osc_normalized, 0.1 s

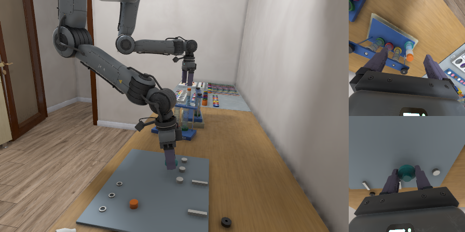R 338 -278 61, 17 3 -98, -17 99 0, 42. L 310 385 222, 0 0 -100, -42 91 0, 94. Base. Camera 425 -903 428, -13 94 -31, 99 16 6

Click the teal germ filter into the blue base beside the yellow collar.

[-0.052, 0.144, 0.006, -0.001, 0.000, 0.105, 0.31, 0.000, 0.000, 0.000, 0.000, 0.000, 0.000, -1.00, 0.000, 0.000, 0.000]
